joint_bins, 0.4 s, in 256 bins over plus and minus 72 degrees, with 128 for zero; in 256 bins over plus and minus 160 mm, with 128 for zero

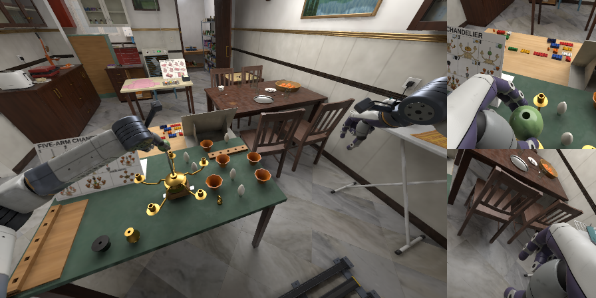R joints 97 80 -79 110 70 -74 41, 541 -418 1178, 9 -2 -100, 98 -17 9, 26, tips 15 18 124, 15 76 125, 7 43 74, -10 40 66, -21 39 59. L joints 67 52 -59 117 37 -93 120, 606 243 1108, 44 -34 -83, -55 -83 5, 43, tips 15 -19 124, 23 -77 125, 6 -76 125, -10 -43 56, -22 -42 51. Torso joints 757. Base. Head 0 40. Camera 135 0 1478, 77 0 -64, 0 -100 0

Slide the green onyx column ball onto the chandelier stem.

128 128 128 128 128 128 128 71 128 128 128 128 128 128 128 128 128 128 128 128 128 128 128 126 128 127 128 126 129 129 75 128 128 128 128 128 128 128 128 128 128 128 128 128 128 128 128 128 128 128 128 128
